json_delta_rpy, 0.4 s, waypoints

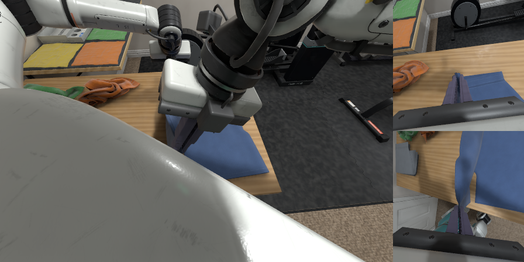R 227 139 1059, -24 30 -92, 58 -72 -38, 4. L 544 420 942, 33 39 -86, 66 -75 -8, 8. Base. Head 32 57. Camera 129 37 1329, 46 28 -84, 52 -85 0

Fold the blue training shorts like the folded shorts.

{"right": {"position": {"x": 31.7, "y": -42.3, "z": -21.0}, "rotation": {"roll": 2.4, "pitch": 1.9, "yaw": -0.1}, "grip": 0.05}, "left": {"position": {"x": 27.5, "y": -35.4, "z": -9.4}, "rotation": {"roll": 4.1, "pitch": 0.3, "yaw": 2.4}, "grip": 0.03}}
